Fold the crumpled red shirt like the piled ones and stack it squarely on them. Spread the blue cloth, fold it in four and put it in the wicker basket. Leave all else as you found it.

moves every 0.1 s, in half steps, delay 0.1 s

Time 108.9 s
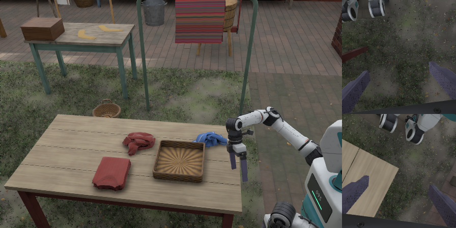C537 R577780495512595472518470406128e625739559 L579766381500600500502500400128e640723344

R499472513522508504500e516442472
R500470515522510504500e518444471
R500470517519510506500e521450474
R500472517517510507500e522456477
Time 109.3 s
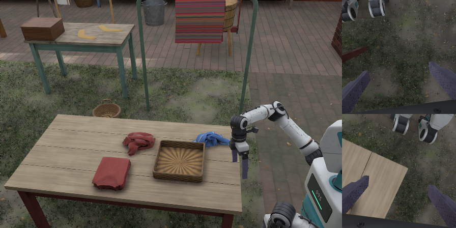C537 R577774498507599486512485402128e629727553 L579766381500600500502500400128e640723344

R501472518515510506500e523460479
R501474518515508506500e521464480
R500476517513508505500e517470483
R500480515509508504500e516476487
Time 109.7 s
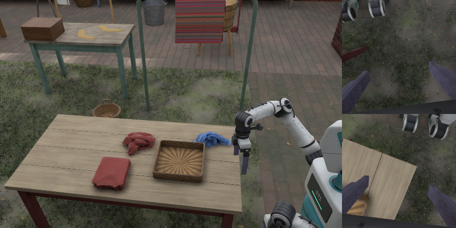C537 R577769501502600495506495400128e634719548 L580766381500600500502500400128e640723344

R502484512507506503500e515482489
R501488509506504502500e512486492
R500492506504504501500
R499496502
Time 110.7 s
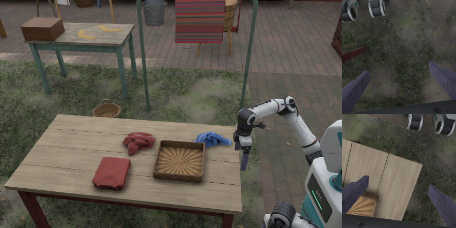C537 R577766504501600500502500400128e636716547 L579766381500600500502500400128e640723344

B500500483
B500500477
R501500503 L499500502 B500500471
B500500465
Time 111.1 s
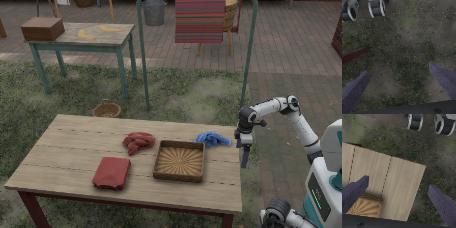C537 R580766510501600500496500400128e643716550 L575766388500600500496500400128e632723348

B500500460
B500500455
B500500450
B500500445
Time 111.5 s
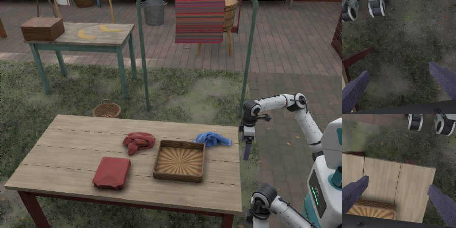C537 R591766526500600500481500402128e657716556 L567766406500600500481500402128e619723357

R501500503502500501500 L499500502 B500500440
B500500436
B500500433
B500500429
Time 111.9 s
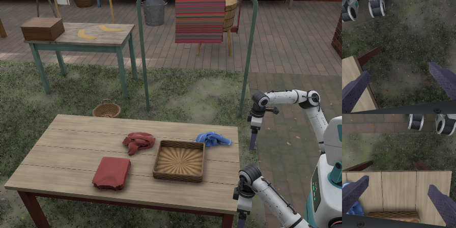C537 R607766545500600500462500407128e679716560 L561766431500600500462500407128e602723373

B500500426
B500500423
B500500421
B500500419
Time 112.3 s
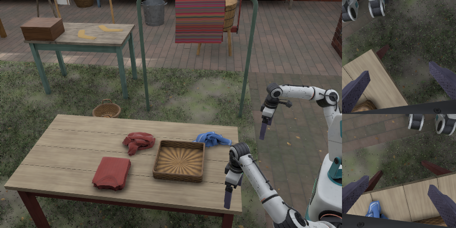C537 R628766560500600500444500417128e705716560 L560766458500600500444500417128e586723396

B500500418
B500500417
B500500416
B500500416
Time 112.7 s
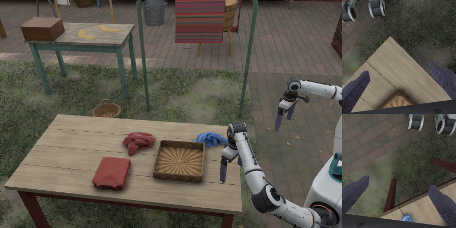C537 R658766572500600500425500434128e732716553 L566766491500600500425500434128e576723425

B500500417
B500500418
B500500419
B500500421
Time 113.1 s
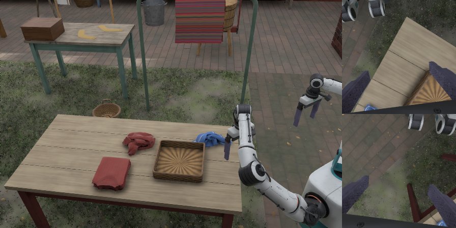C537 R694766576500600500409500458128e757716539 L582766525500600500409500458128e573723455

B500500423
B500500426
B500500429
B500500432
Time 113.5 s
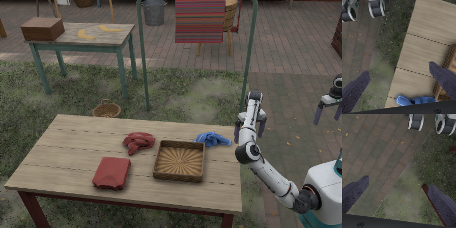C537 R722766572500600500402500480128e775716522 L602766548500600500402500480128e577723482

B500500436
B500500441
B500500445
B500500449
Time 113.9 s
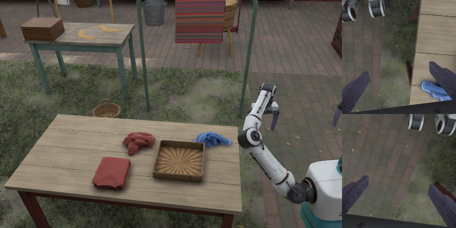C537 R744766564500600500400500498128e787716505 L622766562500600500400500499128e585723502

B500500454
R498500499 B500500460
R497500501 L498500499 B500500466
R497500501500500500500 B500500471
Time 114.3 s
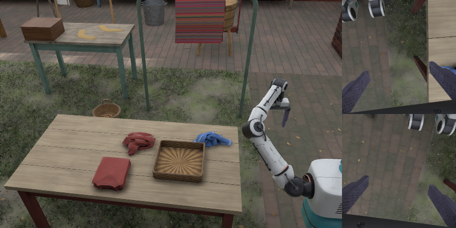C537 R758766556500600500401500511128e793716492 L636766570500600500401500511128e592723515

B500500477
B500500483
L498500499 B500500489
hold
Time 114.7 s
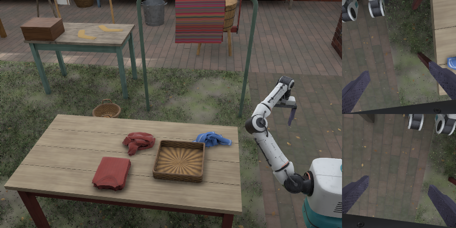C537 R764766553500600500401500517128e795716486 L643766573500600500401500517128e595723520

B502500499
B507500500
R499500502 B514500500
B521500500
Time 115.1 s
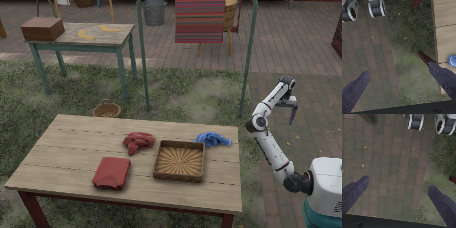C537 R764766554500600500401500517128e795716489 L643766575500600500401500517128e596723523

B526500500
B532500500
B537500500
B542500500
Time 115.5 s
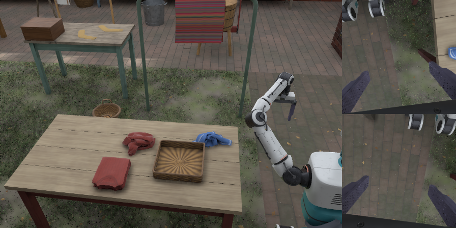C537 R766765566500600500401500517128e798716503 L646766587500600500401500517128e598723537

B547500500
B552500500
B556500500
B560500500
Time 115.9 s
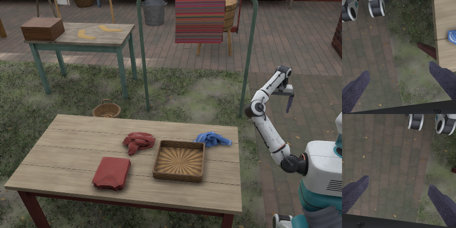C537 R770766591500600500401500517128e801716525 L650766612500600500401500517128e602723559

B563500500
B565500500
B568500501
B570500501
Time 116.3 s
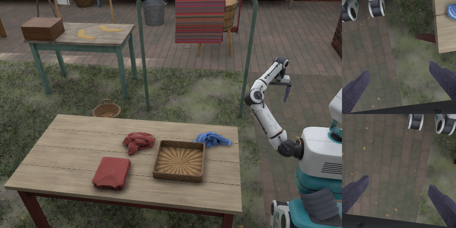C537 R775766620500600500401500517128e806716554 L655766640500600500401500517128e607723588

B571500500
B571500500
B572500500
B572500500
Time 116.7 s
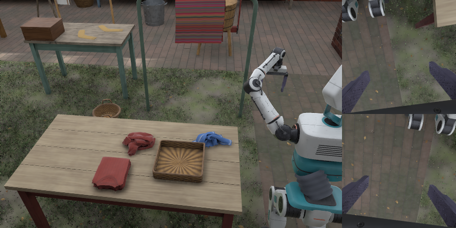C537 R781766651500600500401500517128e812716585 L660766672500600500401500517128e612723619

B571500500
B569500500
B567500500
B565500500
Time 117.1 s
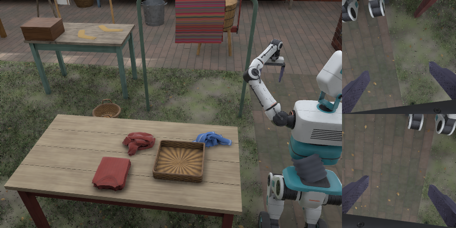C537 R786766682500600500401500517128e817716616 L665766702500600500401500517128e617723650

B562500500
B558500500
B554500500
B551500500
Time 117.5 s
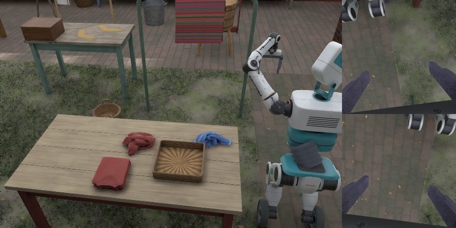C537 R790766705500600500401500517128e821716641 L669766725500600500401500517128e622723675

B546500500
B541500501
B535500501
B530500500
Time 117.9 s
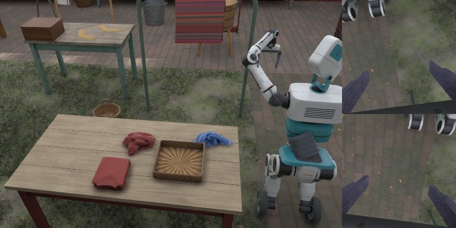C537 R793766724500600500401500517128e824716660 L672766745500600500401500517128e625723694

B524500499
B519500500
B512500500
B506500500
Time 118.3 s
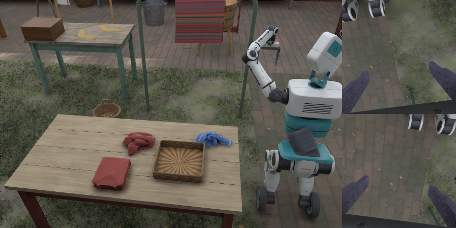C537 R795766735500600500401500517128e826716668 L674766755500600500401500517128e626723702

B503500502
B506500507
B511500513
B518500520
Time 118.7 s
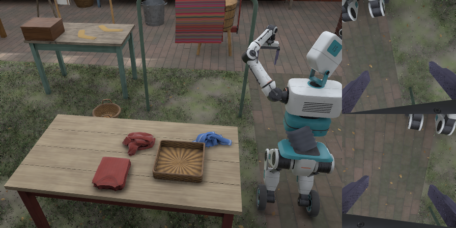C537 R793765737500600500401500515128e825716673 L673766756500600500401500515128e625723703

L497500501 B524501527
B530501533
B535501538
R499502502 B539502544
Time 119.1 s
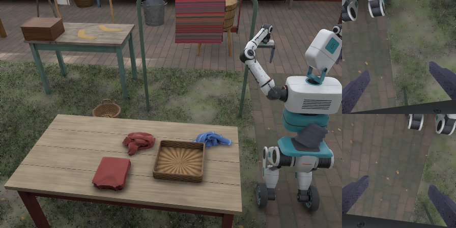C537 R784766757500600500400500505128e822716696 L661766763500600500400500505128e620723706

B544502550
R497500501 B549502555
B553503560
R499500502 L500502500 B556504564
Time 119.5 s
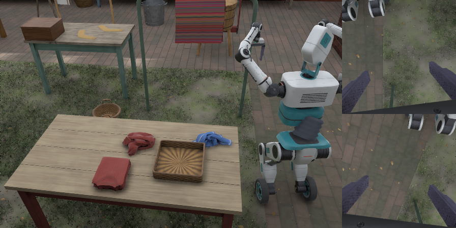C537 R767766783500600500400500491128e812716733 L645766772500600500400500491128e611723709

B560504568
L498500499 B563504571
B566504574
R498500499 B568505577
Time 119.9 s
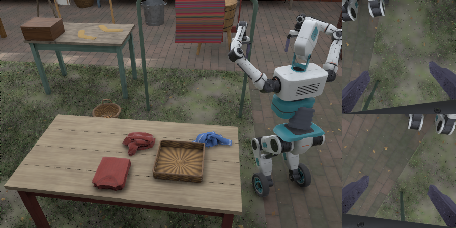C537 R736766817500600500405500470128e790716778 L619766779500600500405500470128e599723711

B569505579
B571505581
R498500499 B572506582
B572506582
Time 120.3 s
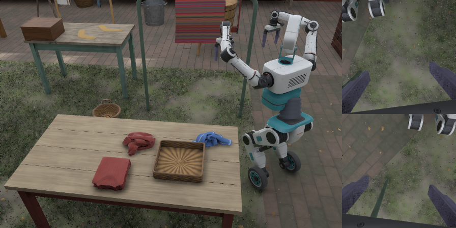C537 R685766849500600500417500445128e753716822 L584766780500600500417500445128e585723709

B572506581
B571505581
B570505580
B569505578
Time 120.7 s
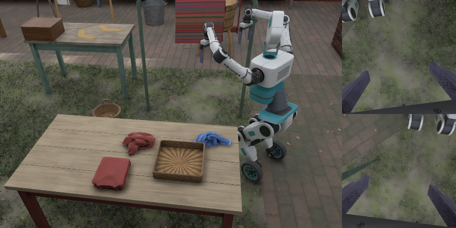C537 R640766863500600500431500428128e706716855 L556766774500600500431500428128e572723705

B567505575
B564504573
B561504570
B558504566
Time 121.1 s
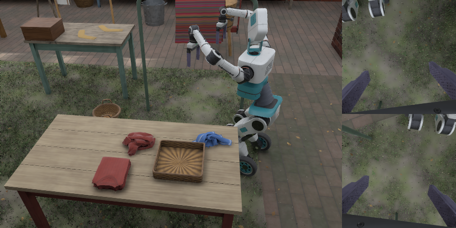C537 R586766867500600500452500412128e658716875 L527766760500600500452500412128e561723698

B554503561
R502500501 B550502557
B546502552
B541502547
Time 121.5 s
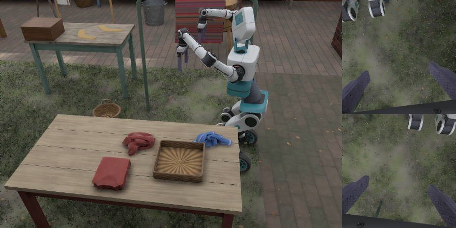C537 R548766862500600500468500405128e618716883 L509766746500600500468500405128e554723691

L500500500 B536502541
B531501535
B526500529
B520500523
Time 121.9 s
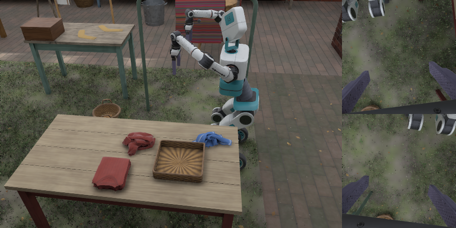C537 R525766855500600500479500402128e592716883 L499766736500600500479500402128e550723686

R502498501 B515500517
R504498501 L501500503 B509500510
hold
hold
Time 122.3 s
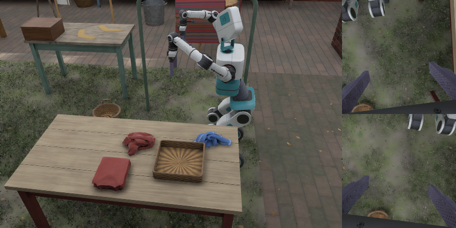C537 R518766853500600500482500402128e584716883 L496766733500600500482500402128e548723684

L501498498
hold
hold
hold
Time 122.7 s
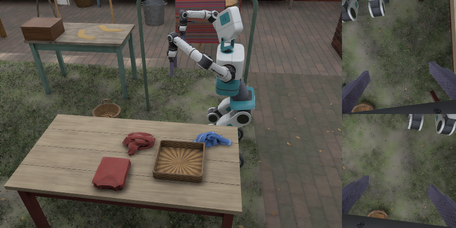C537 R518766853500600500482500402128e585716883 L497766733500600500482500402128e549723684

hold
B504500500
B510500500
B518500500
B525500500
